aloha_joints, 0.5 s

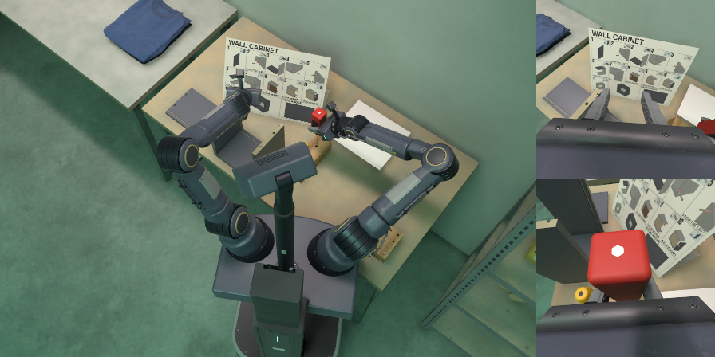R joints 34 54 57 108 111 -21 -3, 526 -21 220, 38 65 -66, 86 -51 0, 42. L joints -13 7 -4 114 112 -22 58, 536 219 377, 76 2 -65, 3 -100 0, 50. Torso joints 570. Base. Camera -552 -105 1924, 44 11 -89, 17 -98 -4
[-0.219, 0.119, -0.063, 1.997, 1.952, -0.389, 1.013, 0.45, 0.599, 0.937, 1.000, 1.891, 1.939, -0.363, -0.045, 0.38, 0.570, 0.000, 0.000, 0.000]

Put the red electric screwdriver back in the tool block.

[-0.220, 0.118, -0.063, 1.998, 1.951, -0.389, 1.014, 0.45, 0.592, 0.944, 0.975, 1.894, 1.918, -0.343, -0.031, 0.29, 0.570, 0.000, 0.000, 0.000]
